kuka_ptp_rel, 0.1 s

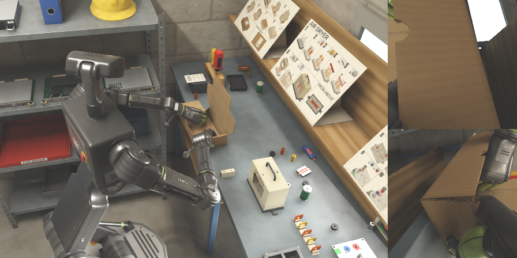R joints 49 27 -69 97 29 -49 -20, 546 -25 875, 61 -16 -78, 23 97 -2, 3, tips 12 46 121, 19 64 124, 3 64 124, -13 64 121, -28 64 109. L joints 41 39 -57 88 33 -27 -39, 616 165 868, 76 19 -63, -28 96 -5, 0, tips 8 -38 123, 20 -51 124, 5 -52 125, -12 -52 122, -29 -52 110. Torso joints 455. Base. Camera -280 -985 2121, 44 60 -67, 83 -56 4

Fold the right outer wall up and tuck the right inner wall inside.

R: PTP_REL {A1 -0.16, A2 -0.09, A3 -0.06, A4 -0.33, A5 -0.13, A6 0.31, A7 -0.05}
R: GRIP(0.0)
L: PTP_REL {A1 0.03, A2 -0.01, A3 -0.03, A4 -0.06, A5 0.05, A6 0.03, A7 -0.03}
